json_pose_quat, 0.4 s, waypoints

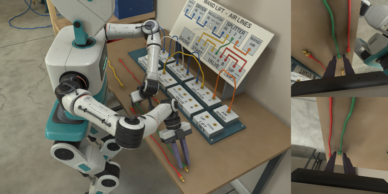R 500 -328 824, 28 -50 -82, 87 49 0, 27. L 281 54 822, -29 50 -82, -87 -49 1, 27. Base. Camera 344 -983 1783, -1 75 -67, 100 2 0
{"right": {"position": [0.500, -0.328, 0.824], "rotation": [0.261, 0.484, 0.821, -0.154], "gripper": 0.027}, "left": {"position": [0.281, 0.054, 0.822], "rotation": [0.149, -0.823, 0.480, 0.264], "gripper": 0.027}, "base": [0.000, 0.000, 0.000]}

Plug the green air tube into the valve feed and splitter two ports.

{"right": {"position": [0.500, -0.328, 0.818], "rotation": [0.261, 0.483, 0.822, -0.153]}, "left": {"position": [0.281, 0.054, 0.817], "rotation": [0.148, -0.823, 0.481, 0.263]}}
